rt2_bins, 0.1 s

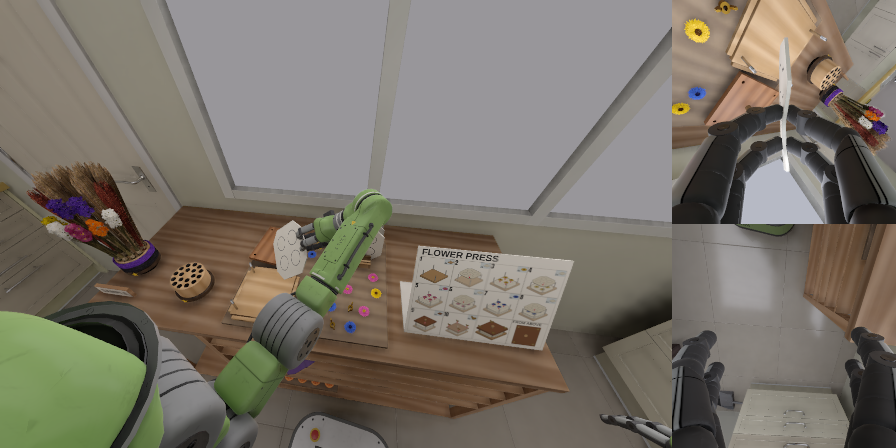R 236 -553 153, 0 0 -100, 98 22 0, 126, tips 18 -74 147, 18 74 147, -18 74 147, -18 -74 147. L 519 225 260, -2 74 -67, -62 52 59, 0, tips 18 7 146, 18 -7 147, -18 -7 146, -18 8 146. Base. Camera 112 19 774, 69 18 -70, 25 -97 0

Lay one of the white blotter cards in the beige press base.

0 128 128 128 128 128 128 0 128 128 128 128 128 128 128 128 128 128 128 128 123 134 126 134 139 122 255 128 128 128 128 128 128 128 128 128 128 128 128 128 128 128
